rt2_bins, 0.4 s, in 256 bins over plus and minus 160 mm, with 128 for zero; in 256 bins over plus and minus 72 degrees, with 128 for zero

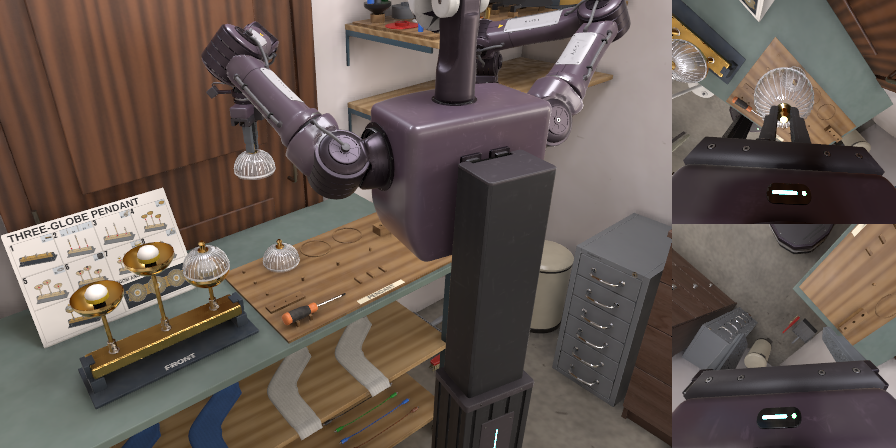R 426 -368 364, -7 -3 -100, 48 88 -6, 110. L 589 252 403, 0 0 -100, 78 -62 0, 16. Base. Camera -766 568 933, 81 -32 -49, -39 -92 -4

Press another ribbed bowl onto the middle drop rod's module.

0 127 127 128 128 128 128 0 127 127 128 128 128 128 255 99 210 147
